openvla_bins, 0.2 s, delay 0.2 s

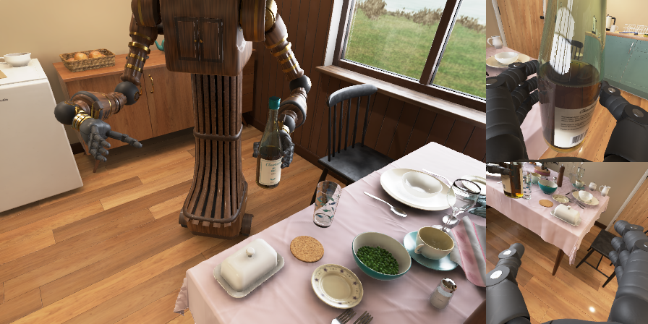R -368 -44 924, 84 49 -25, -38 19 -90, 119, tips 0 -69 145, 23 68 147, 0 68 147, -23 68 147. L 88 -18 975, -31 53 -79, -95 -18 24, 71, tips 0 48 145, 23 -41 146, 0 -41 146, -23 -41 147. Camera 715, 2 -84 -55

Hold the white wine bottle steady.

134 125 129 137 153 115 242 128 128 128 128 128 128 128 128 128 128 128 128 87 125 112 126 150 141 114 128 128 128 128 128 128 128 128 128 128 128 128
